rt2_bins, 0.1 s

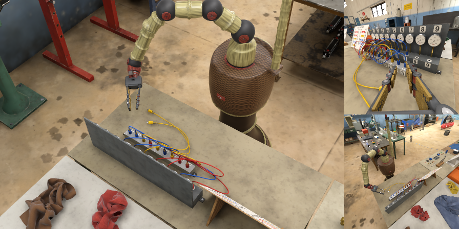R 632 -276 125, 70 66 -28, 68 -73 -2, 28. Base. Camera 1507 978 1792, -44 -48 -76, -69 72 -6

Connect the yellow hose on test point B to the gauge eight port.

0 121 126 132 114 141 141 201 128 128 128
